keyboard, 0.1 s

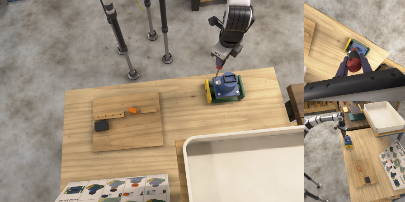R 189 763 425, 1 100 -1, 69 0 73, 33. Base. Camera 995, -9 94 33, 100 9 0

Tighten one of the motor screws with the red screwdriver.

> r3 q2 x10
